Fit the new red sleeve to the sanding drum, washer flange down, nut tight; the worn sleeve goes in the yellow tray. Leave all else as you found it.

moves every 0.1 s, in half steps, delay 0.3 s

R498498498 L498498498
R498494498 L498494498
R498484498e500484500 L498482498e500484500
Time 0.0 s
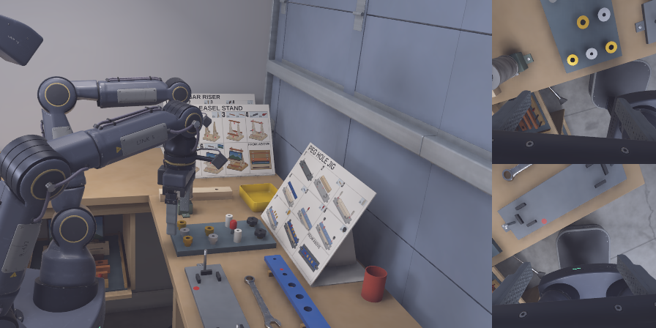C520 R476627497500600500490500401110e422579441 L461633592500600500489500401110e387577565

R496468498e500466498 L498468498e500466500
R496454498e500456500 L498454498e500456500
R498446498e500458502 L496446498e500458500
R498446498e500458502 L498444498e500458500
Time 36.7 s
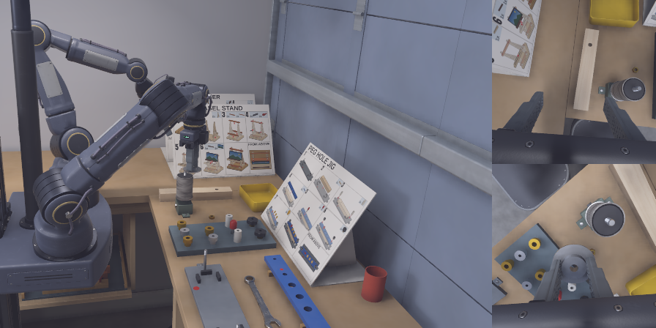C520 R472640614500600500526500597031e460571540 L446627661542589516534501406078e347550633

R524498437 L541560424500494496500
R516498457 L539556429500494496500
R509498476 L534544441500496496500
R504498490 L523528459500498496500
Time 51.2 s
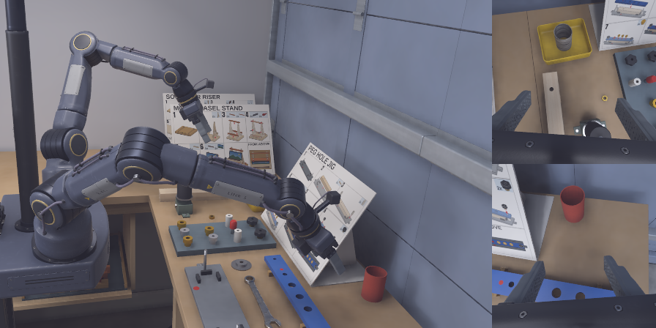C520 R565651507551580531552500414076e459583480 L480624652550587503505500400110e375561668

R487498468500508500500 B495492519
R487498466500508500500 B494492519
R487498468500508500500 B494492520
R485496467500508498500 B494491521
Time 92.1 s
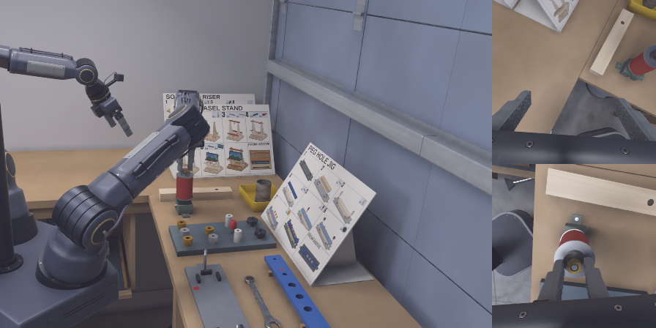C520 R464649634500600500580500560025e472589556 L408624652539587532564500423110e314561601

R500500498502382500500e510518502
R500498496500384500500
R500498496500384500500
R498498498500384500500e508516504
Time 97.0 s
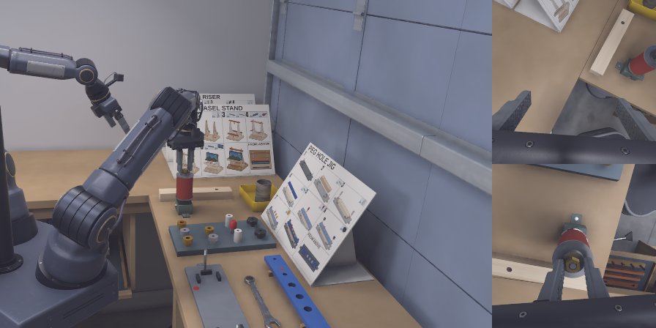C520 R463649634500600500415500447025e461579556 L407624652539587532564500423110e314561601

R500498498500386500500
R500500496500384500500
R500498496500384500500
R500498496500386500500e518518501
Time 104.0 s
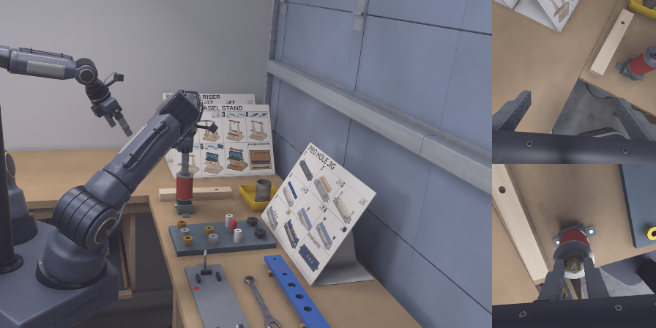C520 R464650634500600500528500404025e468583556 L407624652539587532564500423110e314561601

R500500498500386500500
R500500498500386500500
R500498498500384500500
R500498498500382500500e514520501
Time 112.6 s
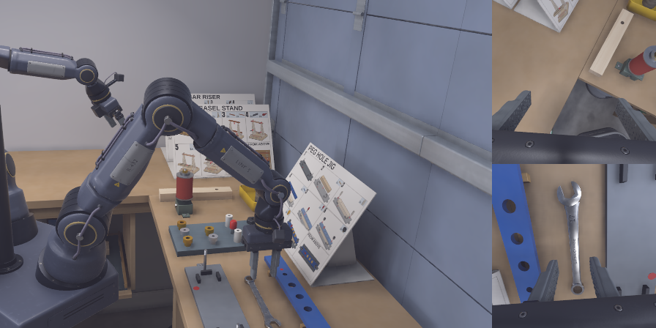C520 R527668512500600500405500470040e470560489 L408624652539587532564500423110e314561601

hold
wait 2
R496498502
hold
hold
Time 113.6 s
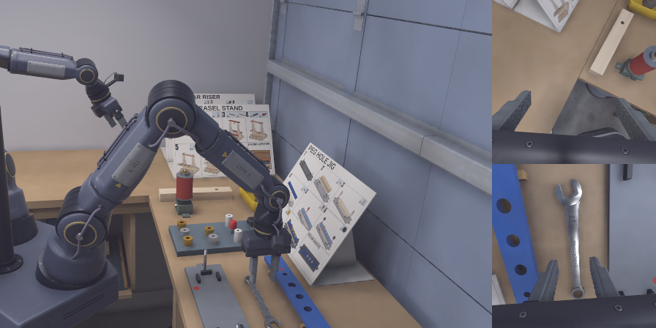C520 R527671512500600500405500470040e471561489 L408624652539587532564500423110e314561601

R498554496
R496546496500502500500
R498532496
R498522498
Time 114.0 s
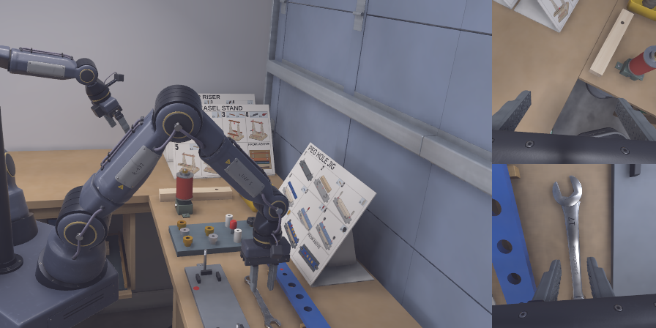C520 R527678512500600500404500471030e475563490 L408624652539587532564500423110e314561601

R498518500
R498508500
hold
hold
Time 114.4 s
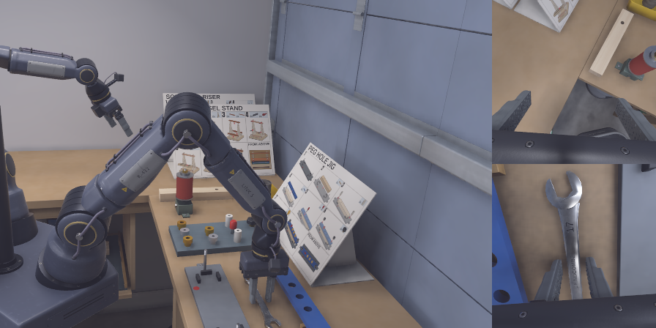C520 R527685511500600500404500472030e479567491 L408624652539587532564500423110e314561601

R498498498500500498470
hold
R498498500500500500500
hold
hold
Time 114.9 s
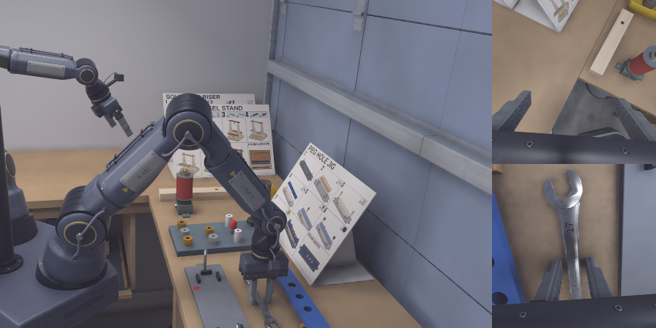C520 R527686511500600500404500472030e480567492 L408624652539587532564500423110e314561601

hold
hold
hold
hold
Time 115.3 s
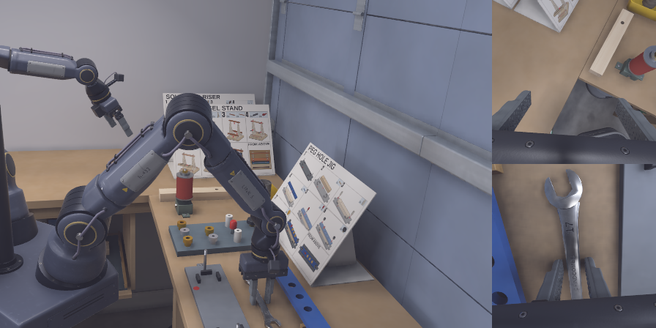C520 R526686512500600500404500472020e480567492 L408624652539587532564500423110e314561601

hold
R498482498
R498460498
R498428500
R498406502500496500500
R491400514500486500500
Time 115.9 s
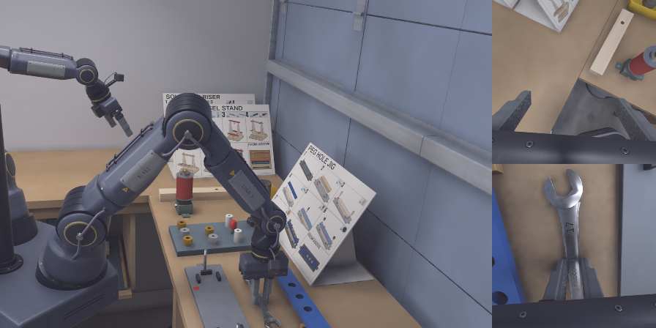C520 R526685511500600500404500472017e479567492 L408624652539587532564500423110e314561601

R479410529500474500500
R466430547500456500500
R454450564500438500500
R449470574500430500500
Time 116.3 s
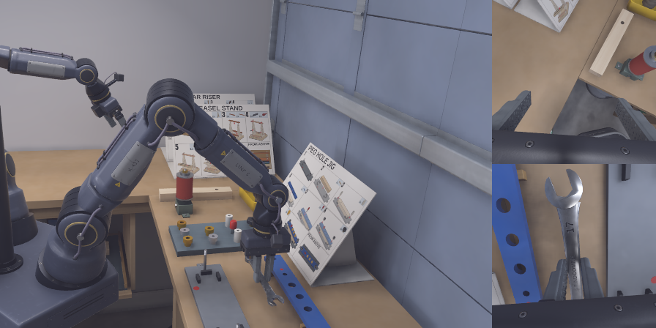C520 R526668513500600500405500467017e469559490 L408624652539587532564500423110e314561601

R445480576500428500500
R443484578500426502500
R445484578500426500500e506502504
R447486578500426500500
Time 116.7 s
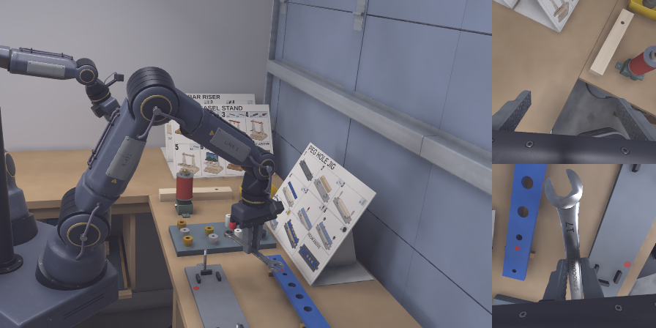C520 R517656525501600500426500433017e462555489 L408624652539587532564500423110e314561601

R447486576500426500500
R445486578500426502500
R445484578500426500500
R445484578502426500500
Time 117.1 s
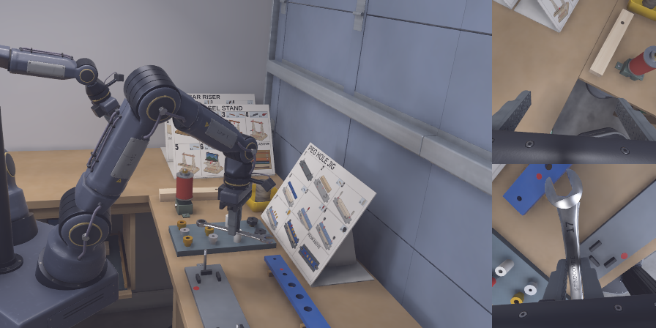C520 R506653542501600500473500404017e462555490 L408624652539587532564500423110e314561601

R445484578502426500500
R445486576500426502500
R445486578500426500500
R447486578500426500500
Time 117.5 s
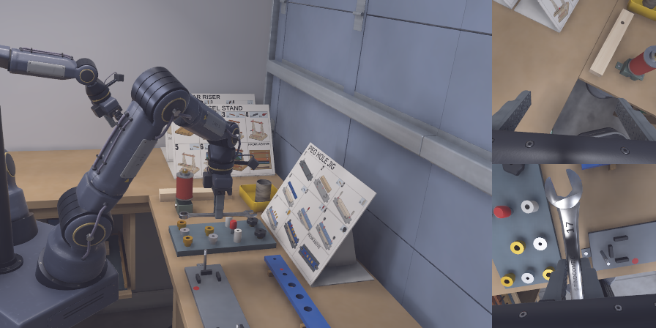C520 R494650559501600500528500404017e465556495 L408624652539587532564500423110e314561601

R447484576500428500500
R445484576502428500500e528528555
R445486578502426500500
R451490574500430500500
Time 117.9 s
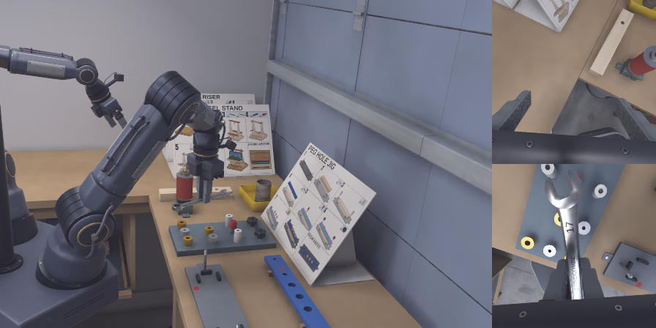C520 R483648576500600500575500433017e471560505 L408624652539587532564500423110e314561601

R453492570500436500500
R466504555502458500500
R481516541502478500500
R491522528
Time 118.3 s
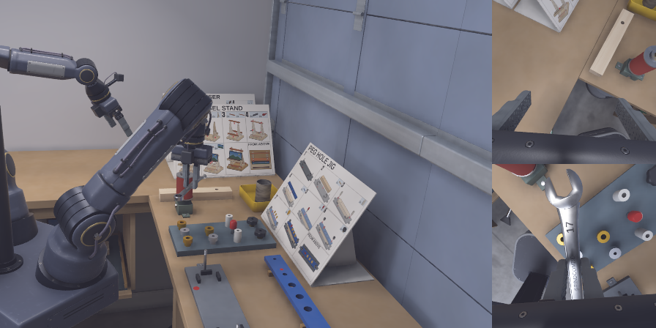C520 R472645593500600500598500481017e476566517 L408624652539587532564500423110e314561601

R495522520
R498512510
hold
hold
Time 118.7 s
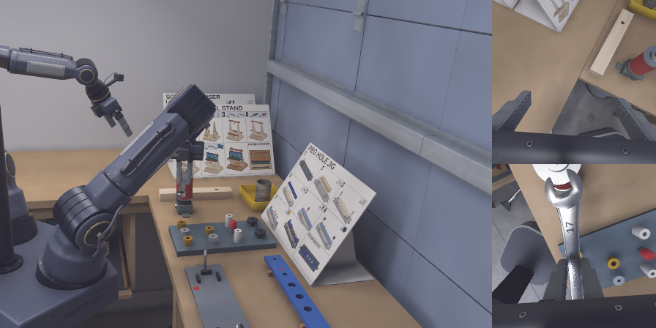C520 R467648603500600500600500502017e477570527 L408624652539587532564500423110e314561601

hold
hold
hold
R500500496
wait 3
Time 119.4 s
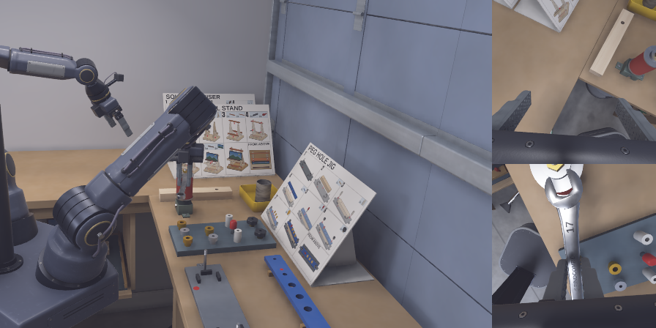C520 R467650604500600500600500502017e478571529 L408624652539587532564500423110e314561601

R498496502
R498496508
R498498510
R498498508
R494498504500502500500
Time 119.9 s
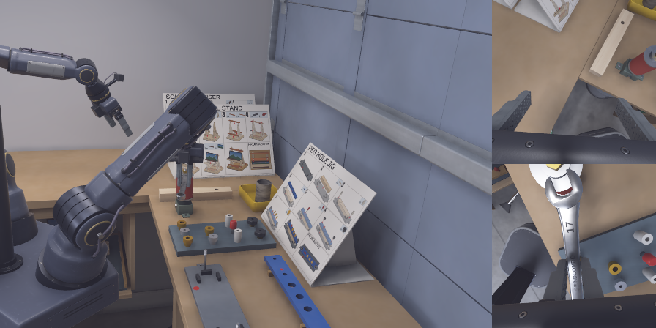C520 R467650604500600500600500502017e478572529 L408624652539587532564500423110e314561601

R490498500500506500500
R486498501500508500500
R484498501500510500500
R484498501502508500500
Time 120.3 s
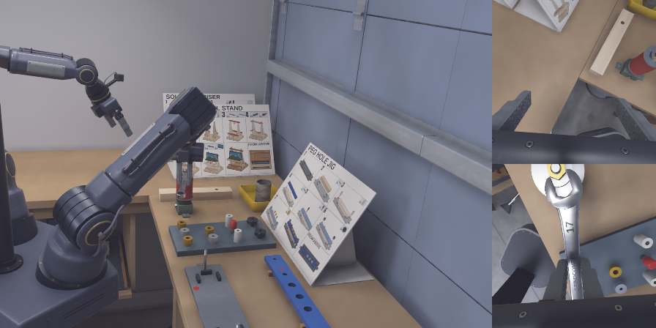C520 R466650606500600500600500501017e477572531 L408624652539587532564500423110e314561601

R488498502502506502500
R488496506500506502500
R488496508500506500500
R490498508500506500500
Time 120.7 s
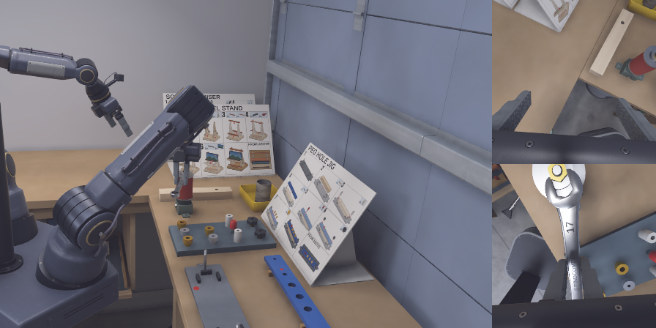C520 R464650607501600500600499493017e476572532 L408624652539587532564500423110e314561601

R490498508500506502500
R490498506500506502500
R492498504500504500500
R494498502
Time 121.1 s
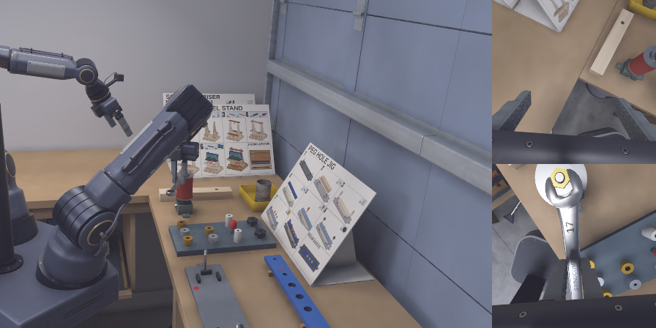C520 R462650609501600500599499487017e475572534 L408624652539587532564500423110e314561601

hold
hold
R498498498502498500500
hold
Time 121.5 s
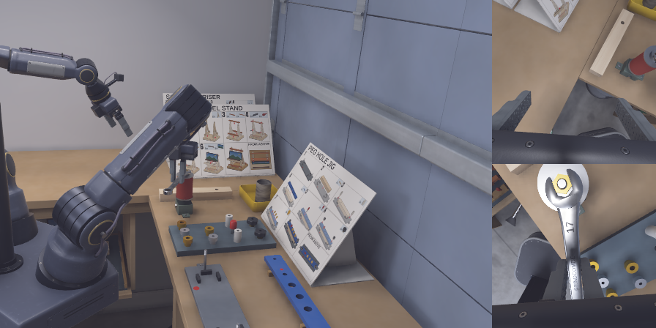C520 R461650610500600499599500483017e474572536 L408624652539587532564500423110e314561601

hold
R492496498500504500500
R486496501500512500500
R478498503500522502500
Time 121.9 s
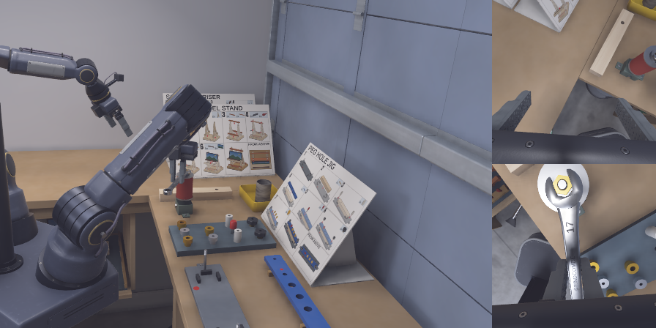C520 R461650610500600500599500483017e474572535 L408624652539587532564500423110e314561601

R472498507502530500500e492500512
R468498509502534500500
R466498511502536500500
R467498515502536502500
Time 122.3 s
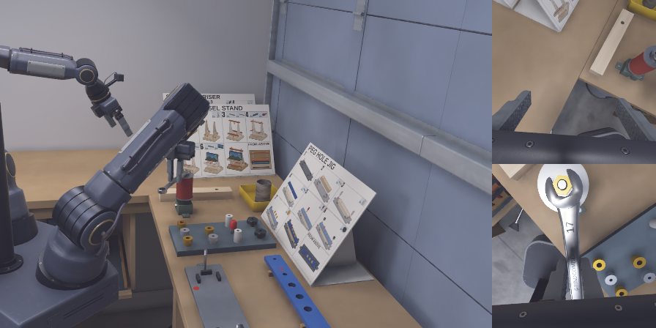C520 R458650611500600499596500471017e473571537 L408624652539587532564500423110e314561601

R467498517502536502500
R467498521502536502500
R469498523502536502500
R469498525502536502500
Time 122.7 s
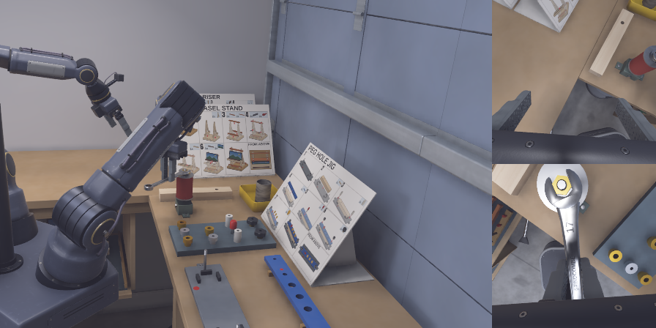C520 R452650613501600500585499447017e470571539 L408624652539587532564500423110e314561601

R471498527502538502500
R473498531502536502500
R475498533502536502500
R477498533504534502500
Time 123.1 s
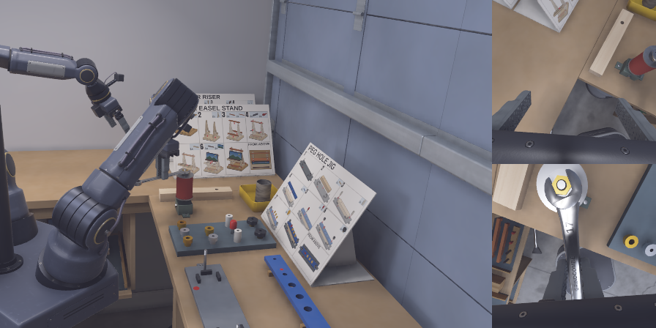C520 R447650617501600499568499427017e466571544 L408624651539587532564500423110e314561601

R479498535504532502500
R483498533504530502500
R485498533506526502500e493512518
R489498528506522502500
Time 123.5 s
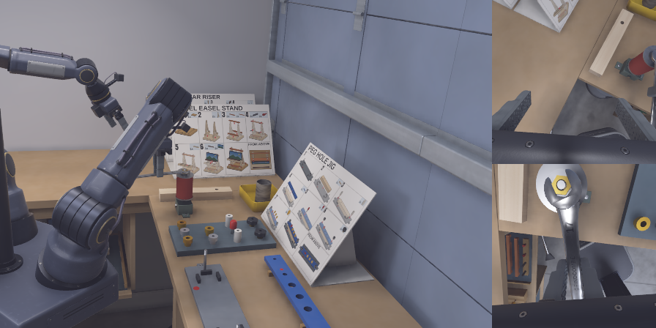C520 R444650622501600498548498412017e461571549 L408624651539587532564500423110e314561601

R491498526506516500500
hold
R495498516506504502500
hold
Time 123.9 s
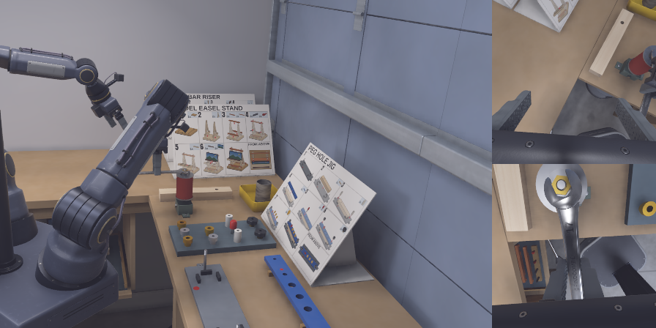C520 R442650625500600497532497405017e459573552 L408624651539587532564500423110e314562601

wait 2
R496498510506498502500
R498498502506494502500
R500498496506490502500
R498498492504490500500
R489496486502492500500
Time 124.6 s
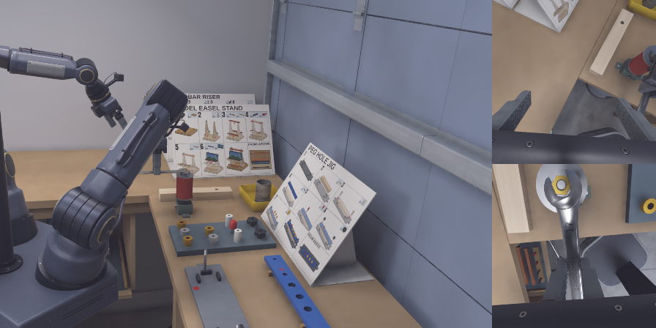C520 R442650626500600497531497405017e459574553 L408624651539587532564500423110e314562601

R479494481
R473488479
R473484473
R484478459502506502500
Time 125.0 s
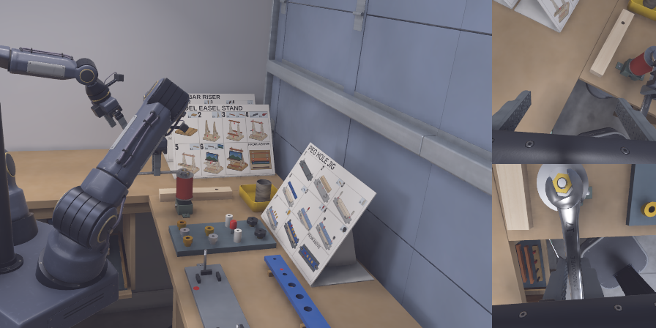C520 R441650624501600499535499406017e459572551 L408624652539587532564500423110e314561601

R504476440502516500500
R539488423500528500500
R567502410498536500500
R583510405500540500500e527474413
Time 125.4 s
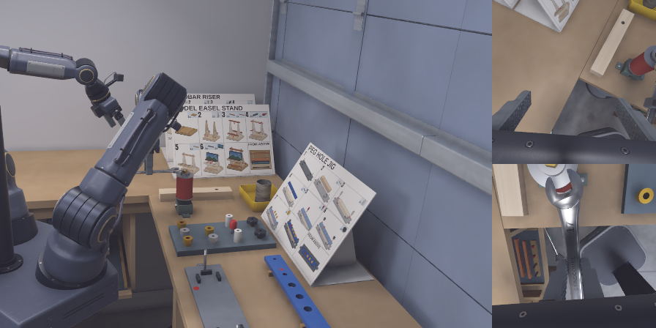C520 R436647618500600500534500406017e459568546 L407624652539587532564500423110e314561601

R585510403500542500500
R583508405500542500500
R581508405500542500500
R581510405498540500500
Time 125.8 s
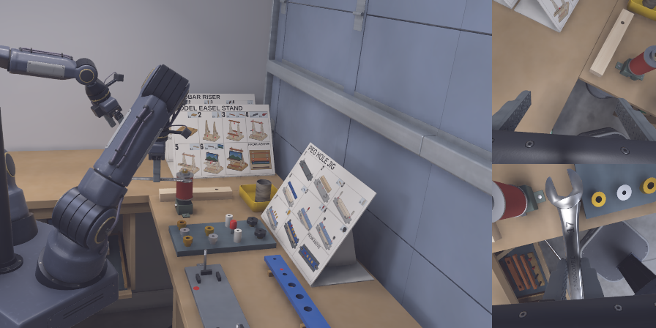C520 R448647601500600500510500401017e463560529 L407624652539587532564500423110e314561601

R583510403498540500500
R581510405500542500500
R579510405500542500500
R581510403500542500500
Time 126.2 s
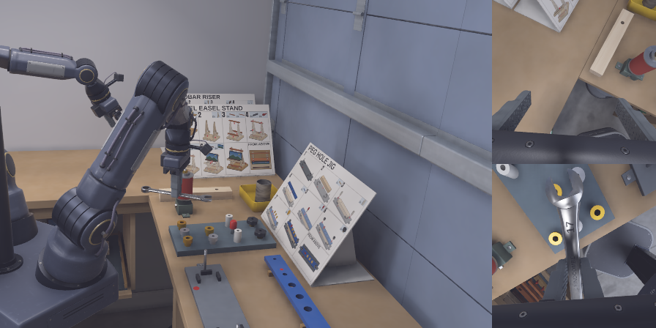C520 R466650581500600500480500402017e463556511 L408624652539587532564500423110e314561601

R581510405498540500500
R581508407498540498500
R583510405500542498500
R581508407500540498500
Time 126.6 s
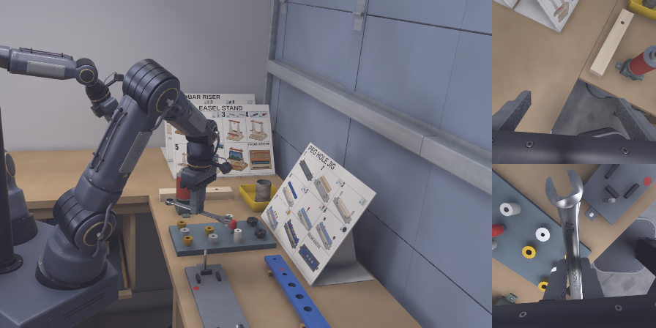C520 R483652561499600501451500413017e459553498 L408624652539587532564500423110e314561601

R581510407500540500500
R581510405500542500500
R579510407498542500500
R579516407498540498500
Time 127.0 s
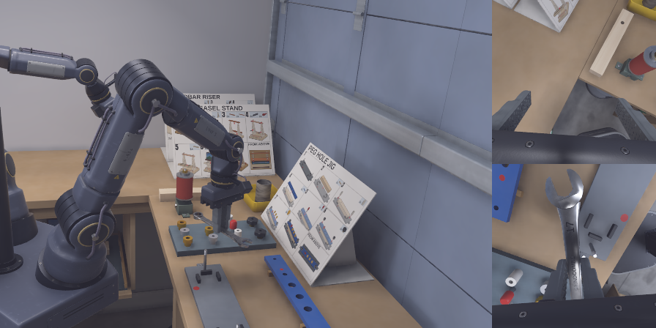C520 R500655541500600500427500431017e457553492 L408624652539587532564500423110e314561601

R575528411500538498500
R556556432500530498500e550528504
R535582459500518500500
R515594481500508500500
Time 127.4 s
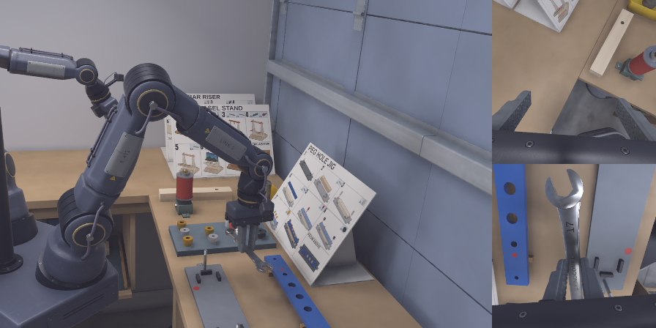C520 R518658521499600500410500457017e461554492 L408624652539587532564500423110e314561601

R504590494
R496564500
R496542500
R498526500
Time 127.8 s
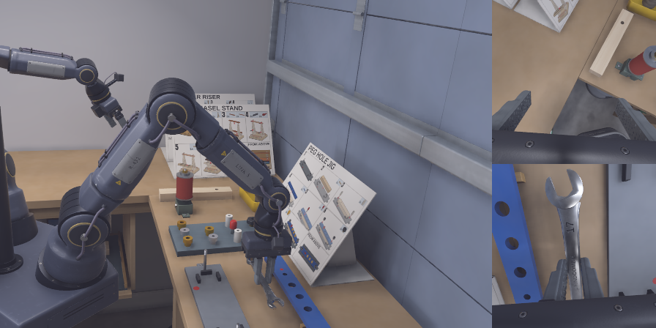C520 R527674511499600500404499472017e473561494 L408624652539587532564500423110e314561601

R498518500
R498508500
hold
hold
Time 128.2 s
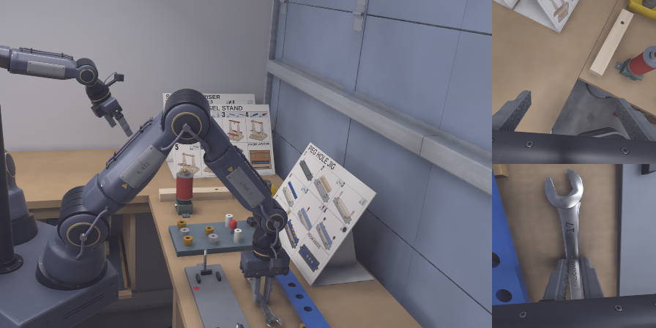C520 R527685511499600500404500471017e479566496 L408624652539587532564500423110e314561601

R498500500500500500517
hold
hold
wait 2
R498498498
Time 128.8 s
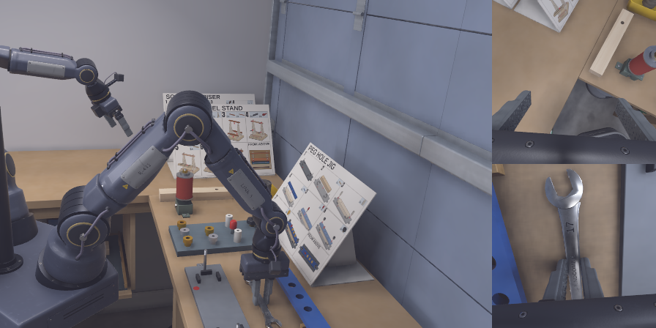C520 R527686511500600500404500471017e480567496 L408624652539587532564500423110e314561601

R498488498
R498472498
R498448498
R498422498
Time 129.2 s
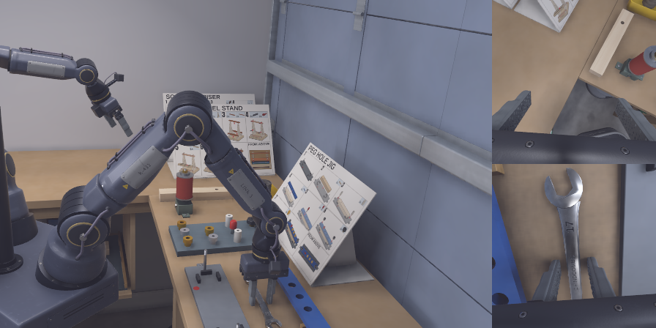C520 R527686511500600500404500471034e480567496 L408624652539587532564500423110e314561601

R492404500500500498540
R482392503500500500540
R464400503500500500540
R448410506500500500540
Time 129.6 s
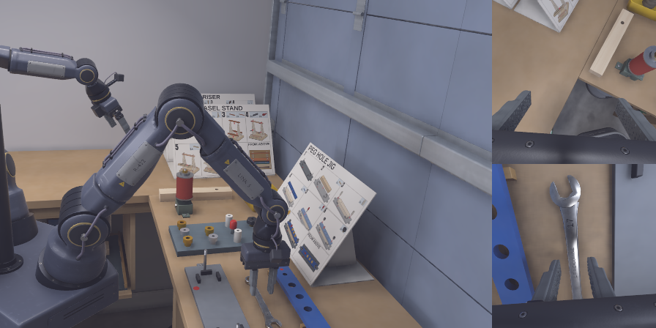C520 R527676511500600500404500471034e474562494 L408624652539587532564500423110e314561601

R446432506500500502540
R458456506500500502539
R476476503
hold
